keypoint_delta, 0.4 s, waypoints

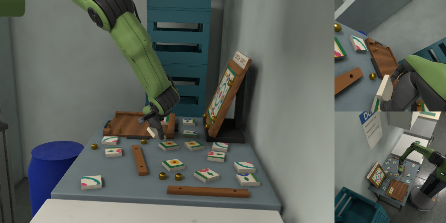R -23 379 1083, 21 89 40, -48 -27 84, 30, tips 15 16 124, 16 77 126, 7 45 63, -10 43 56. Base. Camera 1283, 1 27 96, 100 -3 0

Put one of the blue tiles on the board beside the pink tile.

R528492509456509495488514476t502522496i502477495m500500500r500500500 B500500500
